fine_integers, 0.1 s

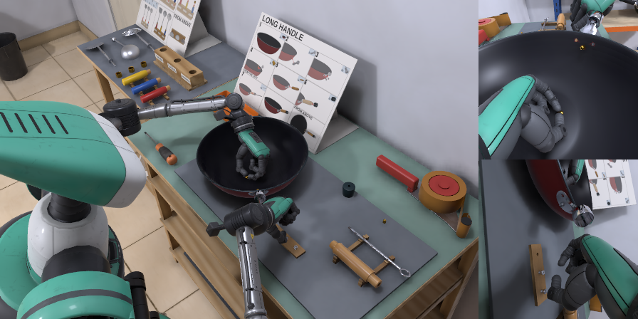R 552 -1 51, 45 -16 -88, 44 89 6, 8, tips 18 31 106, 18 63 108, 6 43 74, -10 40 66, -22 39 59. L 528 237 15, -40 -34 -85, -63 78 -1, 0, tips 17 -35 107, 19 -53 108, 7 -44 67, -10 -41 60, -22 -40 55. Base. Camera 298 -659 952, 17 71 -68, 95 -30 -8
55236,-115,5105,6225,25757,-755,762,1759,3077,10637,1762,6345,10809,634,4334,7403,-967,4022,6565,-2162,3885,5902,52817,23701,1457,8701,-24600,2577,0,1738,-3478,10651,1882,-5339,10831,688,-4432,6714,-995,-4147,6018,-2167,-4017,5472,0,0,0

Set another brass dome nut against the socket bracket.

55232,-110,5090,6224,25756,-751,763,1752,3118,10618,1746,6361,10809,627,4350,7377,-970,4030,6522,-2144,3884,5904,52974,23894,1359,8716,-24615,2572,0,1822,-3886,10514,1985,-4959,10619,685,-4438,6733,-1002,-4147,6014,-2132,-4018,5488,4,2,3
